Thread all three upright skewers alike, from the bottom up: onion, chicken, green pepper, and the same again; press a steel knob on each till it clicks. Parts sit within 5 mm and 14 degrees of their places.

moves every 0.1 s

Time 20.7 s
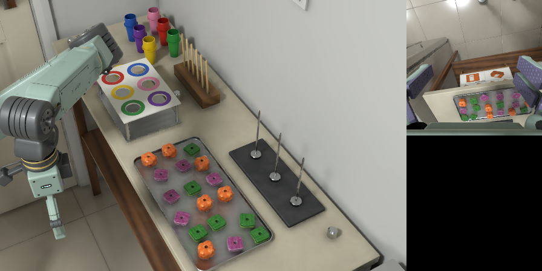C544 R427707415500600500472500596120e440673500

hold
B502497500
B507490500
B515481500
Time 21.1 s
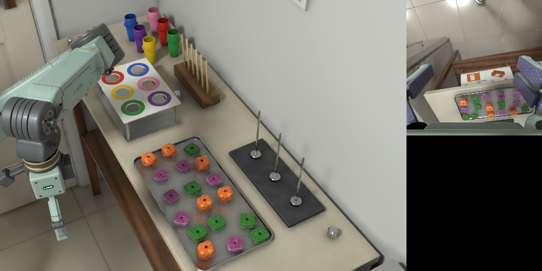C544 R430707413500600500472500596120e442673499

B522473500
B526467500
B527465500
B526465501
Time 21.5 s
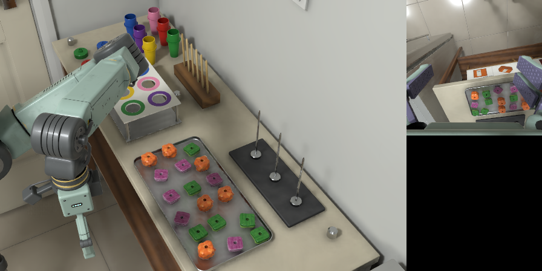C544 R445707402500600500472500596120e456673489

B523470501
B518477500
B511486500
B504494500
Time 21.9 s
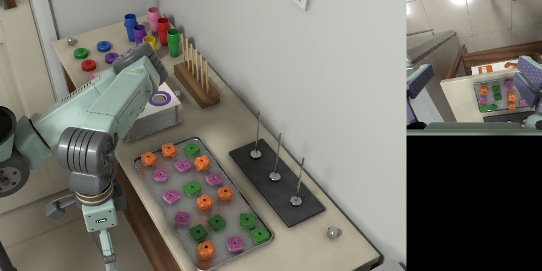C544 R454708396500600500471500596120e466673482

hold
hold
hold
hold
